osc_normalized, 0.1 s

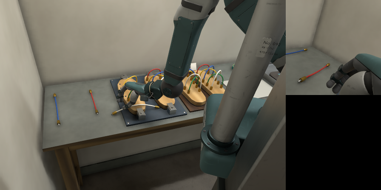R 185 503 54, -16 46 -87, 63 73 26, 23, tips 15 28 125, 21 65 125, 4 66 125. Base. Camera -436 279 612, 77 18 -61, 27 -96 6

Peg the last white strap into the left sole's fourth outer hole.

[-0.007, 0.023, -0.057, 0.009, -0.038, 0.032, 0.52, 0.000, 0.000, 0.000, 0.000, 0.000, 0.000, 0.000, 0.000, 0.000, 0.000, 0.000, 0.000]
